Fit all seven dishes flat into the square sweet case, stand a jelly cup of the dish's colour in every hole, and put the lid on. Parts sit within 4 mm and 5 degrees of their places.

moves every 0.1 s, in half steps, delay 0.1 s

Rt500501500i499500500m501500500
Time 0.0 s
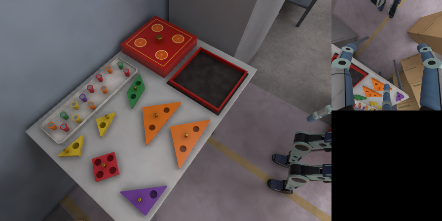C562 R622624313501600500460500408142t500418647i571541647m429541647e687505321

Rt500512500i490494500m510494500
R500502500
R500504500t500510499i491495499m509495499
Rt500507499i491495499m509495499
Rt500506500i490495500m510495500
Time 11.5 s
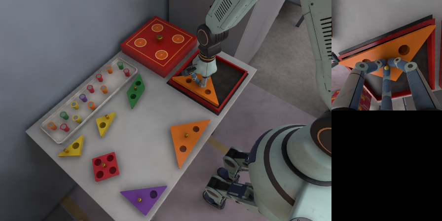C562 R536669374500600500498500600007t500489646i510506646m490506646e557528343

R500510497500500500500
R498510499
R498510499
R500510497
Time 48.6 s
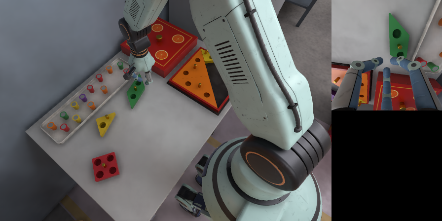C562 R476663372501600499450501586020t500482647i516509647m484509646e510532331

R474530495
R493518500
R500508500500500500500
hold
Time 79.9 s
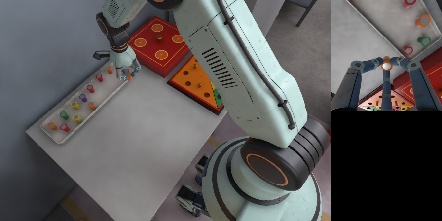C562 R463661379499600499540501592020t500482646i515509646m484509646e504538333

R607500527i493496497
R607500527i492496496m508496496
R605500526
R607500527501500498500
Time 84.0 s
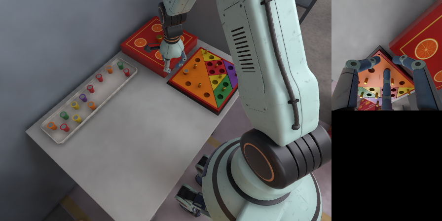C562 R502662389500600500534500594033t500475646i521512645m479512645e523531340

R392500477499486502500t500509497i489493496m511493496
R392500477500486500500t500497502i503501502m497502502
R392500477500486500500t500495502i507504503
R392500477499486502500t500495502m492504503
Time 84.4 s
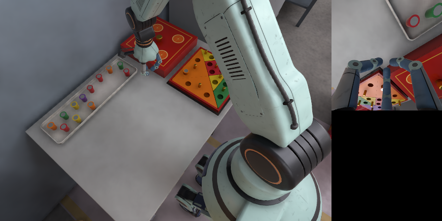C562 R478662384501600500524500597019t500480644i514508643m486508643e512535336

R394500479499486502500
R394500479500484503500
R392500477500484503500
R392500477500486500500
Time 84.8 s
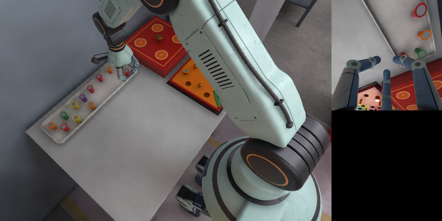C562 R455662380500600500512500599034t500475646i522512646m478512646e501542334

R392502477500486500500
R394506479500486503500
R398516479500488503500
R409526482499492502500
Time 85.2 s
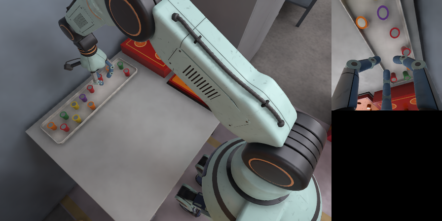C562 R431663375501600500502500600034t500475646i522513646m478512646e490554331

R440534488
R474532495502498501500
R493520500
hold
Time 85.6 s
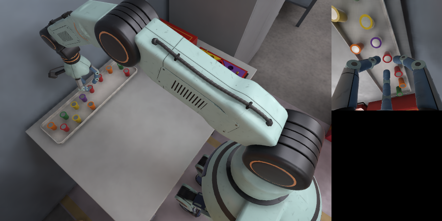C562 R418669372501600499497501600034t500475646i522513646m478512646e483568330

hold
hold
hold
R500506500
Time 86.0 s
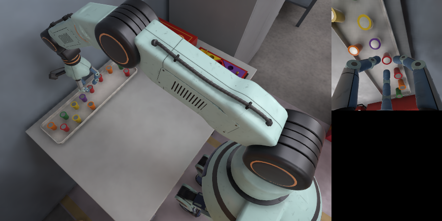C562 R417670372500600500497500600034t500475646i522513646m478512646e483568330

R500514500
R500520500
R500520500
R500516500t500503499i496497498m505498498
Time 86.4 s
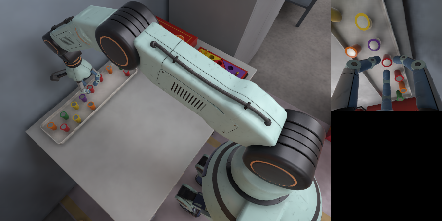C562 R417673372500600500497500600034t500475646i522513646m478512646e482570330

R500512500t500504500i497498500m504498500
R500508500m502499500
Rt500502499i497498499m503498499
Rt500503501i497499501m503498501
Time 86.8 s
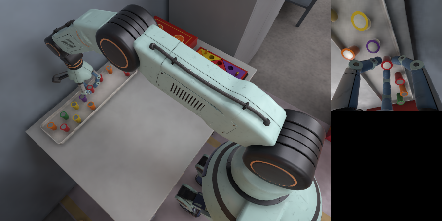C562 R417675372500600500497500600027t500479646i519511646m481511646e482572330

R500498500t500503501i497499501
R500484500t500503501i497499501m500500501
R503464500t500501499i497498498m503498498
R518440503t500505497i493495496m508495496
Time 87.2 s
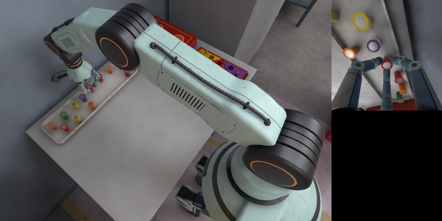C562 R417673372500600500497500600023t500481647i517510647m482510647e482571330

R537426510t500508495i489493493m513493493
R567440517500496500500i490494495
R593466522498492499500i490495495m510494495
R605484526498490499500t500507497
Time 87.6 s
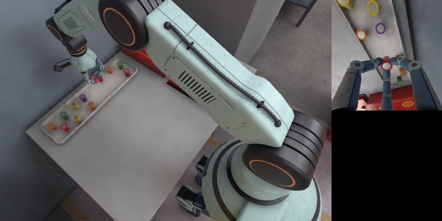C562 R428660375500600500495500600019t500482645i516508645m485509645e488556330

R607494527500488500500
R607500527500488500500
R607500527500488497500
R607500527500488497500
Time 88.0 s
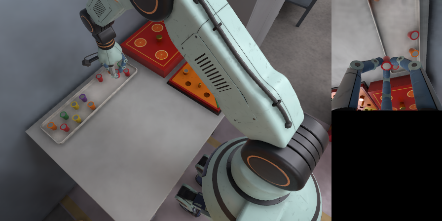C562 R452659380499600500487500599019t500482645i515508645m485508645e500543333

R607500527500488497500
R608500525498488499500
R608500525500488500500
R607500527501488498500
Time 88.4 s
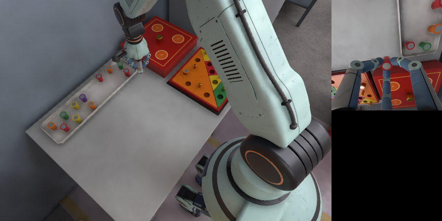C562 R475659386499600499478500597019t500482645i515508645m485508645e511536336

R609500528500486497500
R607500527500486497500
R605500526501488498500
R607500524501488498500
